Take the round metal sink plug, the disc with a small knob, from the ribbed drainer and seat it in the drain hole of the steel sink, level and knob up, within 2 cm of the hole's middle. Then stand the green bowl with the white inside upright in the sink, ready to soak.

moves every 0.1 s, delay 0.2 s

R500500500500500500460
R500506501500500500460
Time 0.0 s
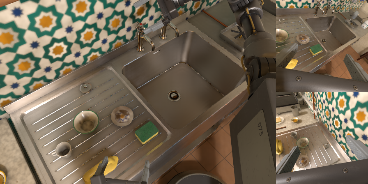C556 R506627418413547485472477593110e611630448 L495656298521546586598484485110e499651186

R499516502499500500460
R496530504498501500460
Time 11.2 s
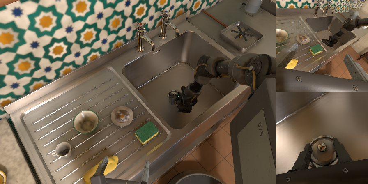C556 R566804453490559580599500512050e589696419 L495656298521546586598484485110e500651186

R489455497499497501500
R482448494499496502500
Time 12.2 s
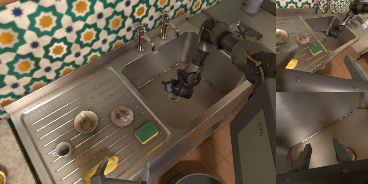C556 R547759446473563573595507529050e589661441 L495656298521546586598484485110e500651186

R460457479497488503500
R460459477498487504500
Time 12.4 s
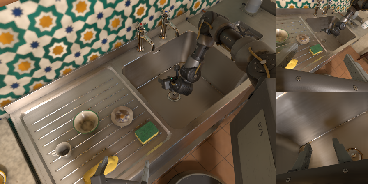C556 R540749443466563570593510536050e586653443 L495656298521546586598484485110e500651186

R458461475497486504500e497483503
R455463472497485505500e500489502
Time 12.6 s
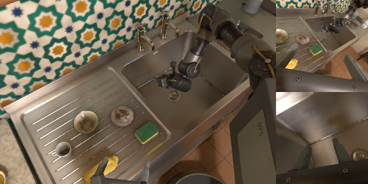C556 R532740439459564565589513544050e586648445 L495656298521546586598484485110e500651186

R456467471497485505500
R454469468496485505500
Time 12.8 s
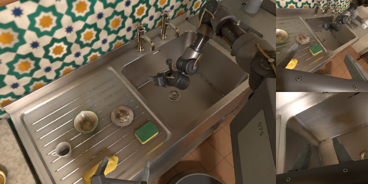C556 R524732434451563560584516552050e585644445 L496656298521546586598484485110e500651186

R453471466496484504500
R453475464496484504500
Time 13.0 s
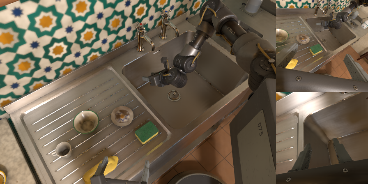C556 R515726428443563553577520560050e585643446 L495656298521546586598484485110e499651186

R453479462496483504500
R454483461495483503500
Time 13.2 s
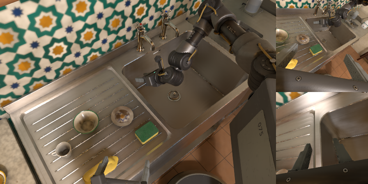C556 R505720421436562544570524568050e582641445 L496656298521546586598484485110e499651186

R455485460495483503500
R454489458494482503500
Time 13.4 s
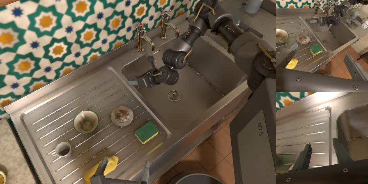C556 R495715413429562535561528575050e577641444 L495656298521546586598484485110e499651186

R454492457494482503500
R454495457494483502500
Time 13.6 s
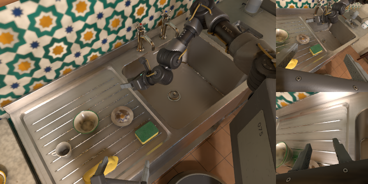C556 R486712405425561524551531580050e572640443 L495656298521546586598484485110e499651186

R456499457495484502500e465501483
R457503460495485501500e465502481
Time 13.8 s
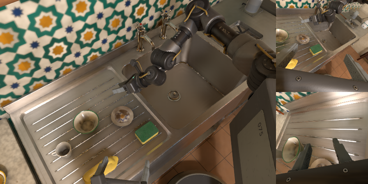C556 R477711397421560511540536585050e566641440 L495656298521546586598484485110e499651186

R462507465495487500500
R470510475496490500500
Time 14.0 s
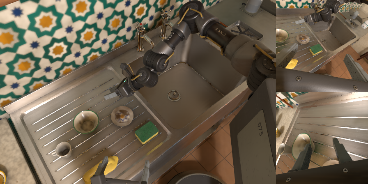C556 R467710388420560500529539587050e559641437 L495656298520546586598484485110e499651186

R479511484498494500500
R490508493
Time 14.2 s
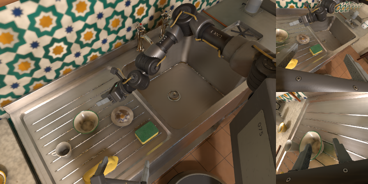C556 R459711381420560491521542588050e552642433 L495656298521546586598484485110e499651186

R497504498
hold
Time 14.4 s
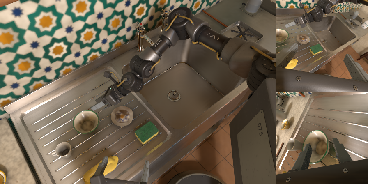C556 R454714377421559486517544588050e549644430 L495656298521546586598484485110e500651186

hold
hold
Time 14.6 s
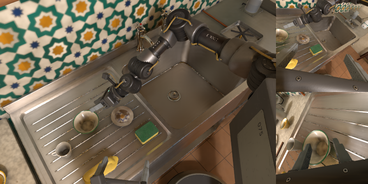C556 R453715376421559485516544589050e548645429 L495656298521546586598484485110e500651186

R496508499
R491516498
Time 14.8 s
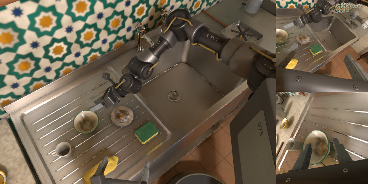C556 R453715376421559485516544589050e548645429 L495656298521546586598484485110e500651186

R486523496
R484526495
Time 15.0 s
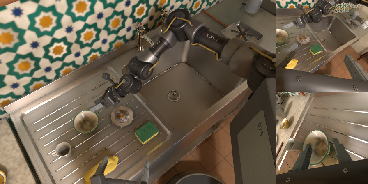C556 R453716376421559485516544589050e547645429 L495656298521546586598484485110e500651186

R484524496
R486520497
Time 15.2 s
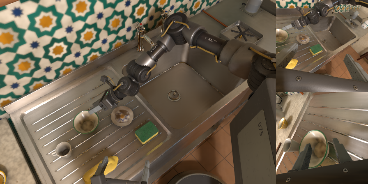C556 R450720376421559485516544588050e545648427 L495656298521546586598484485110e500651186

R489514498
R492510498
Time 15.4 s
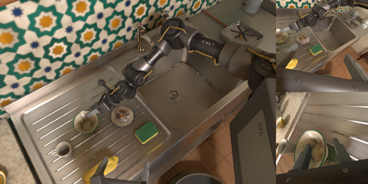C556 R447726375421559485516544589050e542652423 L495656298521546586598484485110e500651186

R496506499
hold
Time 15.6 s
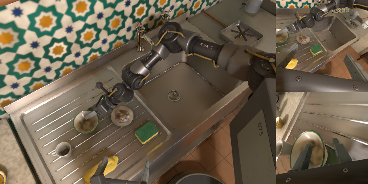C556 R444729374421559485516544588050e540654421 L495656298521546586598484485110e500651186

hold
hold
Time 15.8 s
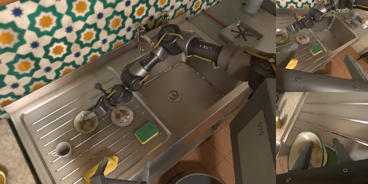C556 R443730374421559485516544588050e540655420 L495656298521546586598484485110e500651186

R500499500500500500460
R500499500500500500460
R500499500500500500460
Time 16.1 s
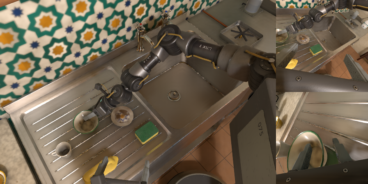C556 R443730374421559485516544588050e540655420 L495656298521546586598484485110e500651186

R500500500500500500460
R500500500500500500469
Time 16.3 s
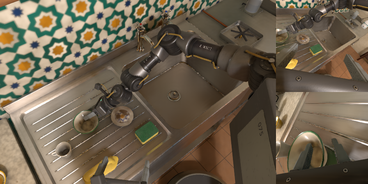C556 R443730374421559485516544588039e540655420 L495656298521546586598484485110e500651186

hold
hold
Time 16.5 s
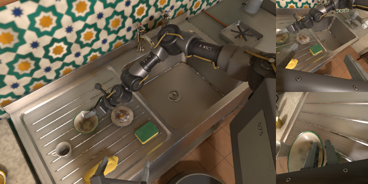C556 R443730374421559485516544588012e540655420 L495656298521546586598484485110e500651186

hold
R501496500
R501489500
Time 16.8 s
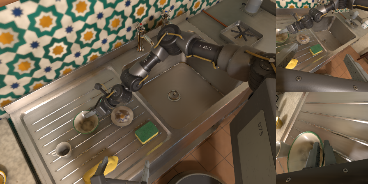C556 R443730374421559485516544588012e540655420 L495656298521546586598484485110e500651186

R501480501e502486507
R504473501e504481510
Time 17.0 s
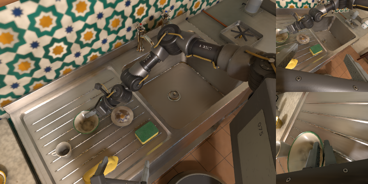C556 R443730374421560485516543589012e540655420 L495656298521546586598484485110e500651186

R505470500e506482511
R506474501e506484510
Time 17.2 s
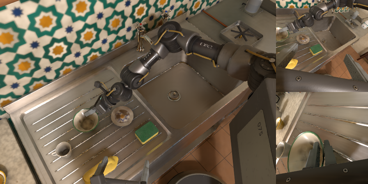C556 R443725374421559485516543589013e540653421 L495656298521546586598484485110e500651186

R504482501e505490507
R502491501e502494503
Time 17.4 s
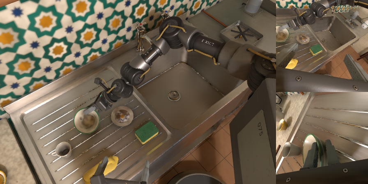C556 R444719374421559485516543589020e541649423 L495656298521546586598484485110e499651186

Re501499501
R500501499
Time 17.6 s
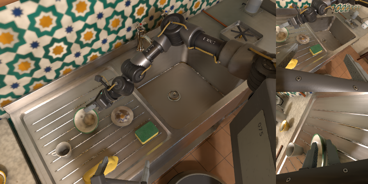C556 R445716375421559486516544589021e542646425 L495656298521546586598484485110e499651186

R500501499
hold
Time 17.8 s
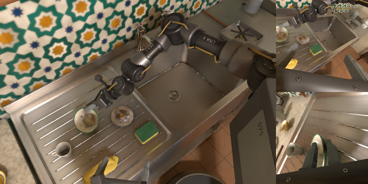C556 R445716375421559485516544589022e542646425 L495656298521546586598484485110e499651186

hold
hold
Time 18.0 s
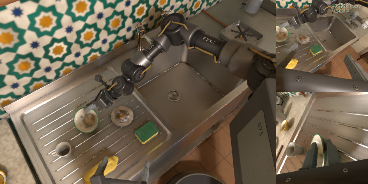C556 R445716375421559485516544589022e542646425 L495656298521546586598484485110e499651186

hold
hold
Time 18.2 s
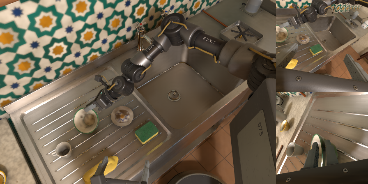C556 R445716375421559485516544589012e542646425 L495656298521546586598484485110e499651186

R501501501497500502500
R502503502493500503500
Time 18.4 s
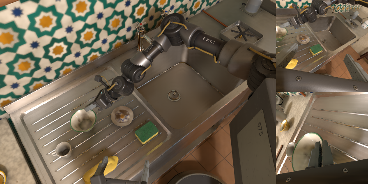C556 R445716374421560485516543589004e542646425 L495656298521546586598484485110e499651186

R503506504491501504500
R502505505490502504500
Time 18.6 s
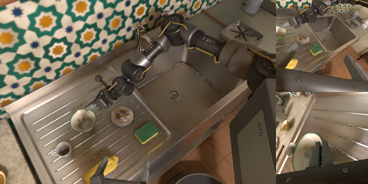C556 R445717374420558484516546587004e542647425 L495656298521546586598484485110e499651186

R503507505489502504500
R503507504489501504500
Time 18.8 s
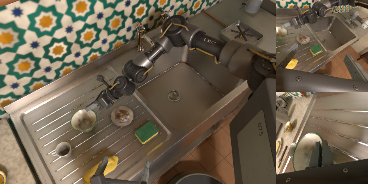C556 R446718375419555481515552584004e545649426 L495656298521546586598484485110e499651186

R503508503489501504500
R502507504490502504500
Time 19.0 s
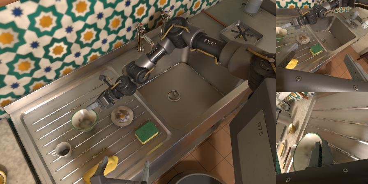C556 R446720376417551478515559580004e547652427 L495656298521546586598484485110e499651186

R502507503491502504500
R502506503493501503500e504509499
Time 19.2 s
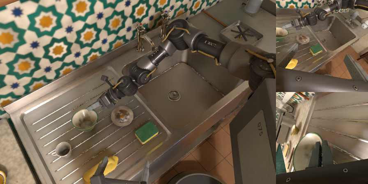C556 R447721377416547475514565575004e549655427 L495656298521546586598484485110e499651186

R502506502494500502500e502506499
R501505501496500502500
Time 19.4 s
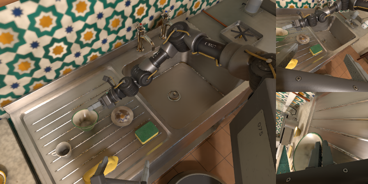C556 R447723378414543473513569571004e550658427 L495656298521546586598484485110e499651186

R501503500498501501500
hold
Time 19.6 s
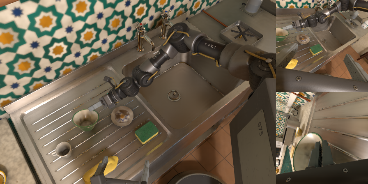C556 R447724378413541472512572568004e551659427 L495656298521546586598484485110e499651186

hold
hold
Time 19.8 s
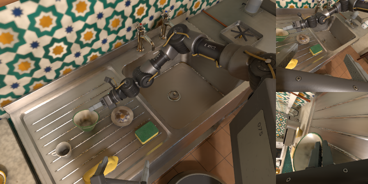C556 R447725378413541472512573568004e551660427 L495656298521546586598484485110e499651186

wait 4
R500499500499500500540
R500499500499500500540
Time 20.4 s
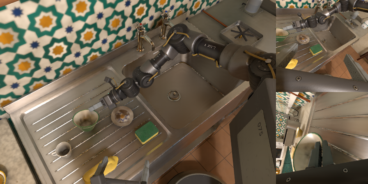C556 R447725378413541472512572568004e551660427 L495656298521546586598484485110e499651186

R500499500500500500540
R501500500500500500527
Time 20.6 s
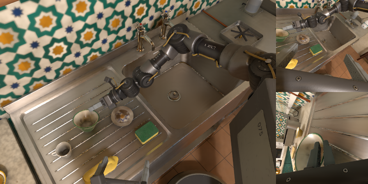C556 R447724378413541472512573567016e551660427 L495656298521546586598484485110e499651186

hold
hold
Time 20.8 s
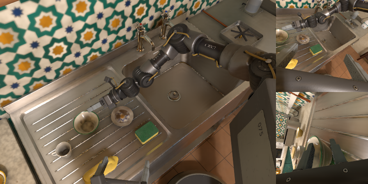C556 R447724378413541472512573568044e551660427 L495656298521546586598484485110e499651186

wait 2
R501490500
R501479499502499500500
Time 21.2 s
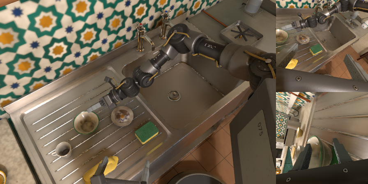C556 R447724378413541472512573567050e551660427 L495656298521546586598484485110e499651186

R503469499506499498500
R506467497510498497500
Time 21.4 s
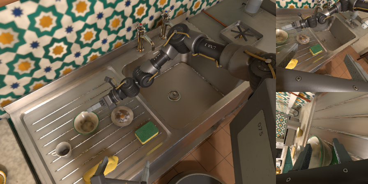C556 R448723378413541472512573567050e551660427 L495656298521546586598484485110e499651186

R507475496513498495500
R508490494514498494500
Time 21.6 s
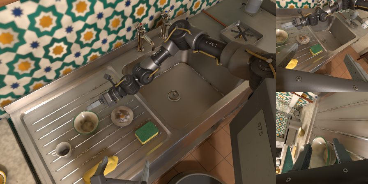C556 R448717378414542472512571570050e552655429 L495656298521546586598484485110e499651186

R505505495515498494500
R502518495514498495500
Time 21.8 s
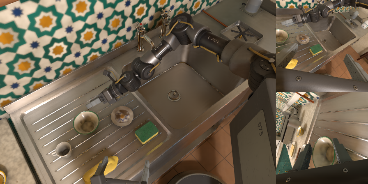C556 R450711377415547475513564576050e552650431 L496656298521546586598484485110e499651186

R495529495511498496500e481504485
R489535494507499497500
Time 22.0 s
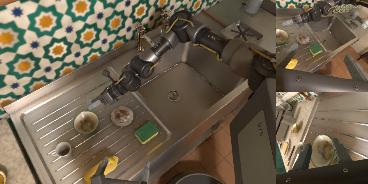C556 R451712376418553479515555582050e550647431 L496656298521546586598484485110e499651186

R485532495504500498500
R485526496
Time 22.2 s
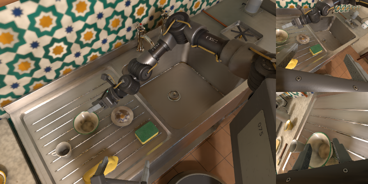C556 R450717375420557483515547587050e547648428 L495656298521546586598484485110e499651186

R488517497
R491512498
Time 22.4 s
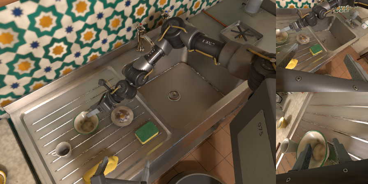C556 R447724374421559485516544588050e542651424 L495656298521546586598484485110e499651186

hold
R499502500
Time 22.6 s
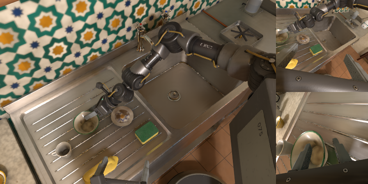C556 R444729373421559485516544588050e540654421 L495656298521546586598484485110e499651186

R500500500
hold
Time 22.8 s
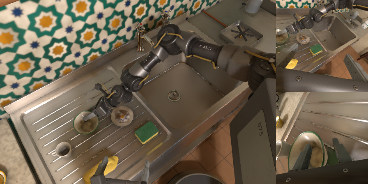C556 R443730373421559485516544588050e539655420 L495656298521546586598484485110e499651186

hold
R500500500500500500460
R500500500500500500460
R501500500500500500460
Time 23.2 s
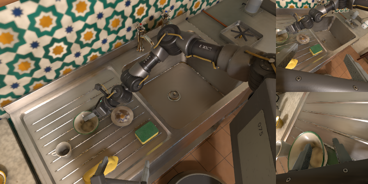C556 R443730373421559485516544588050e539655419 L495656298521546586598484485110e499651186

R501499500500500500466
hold
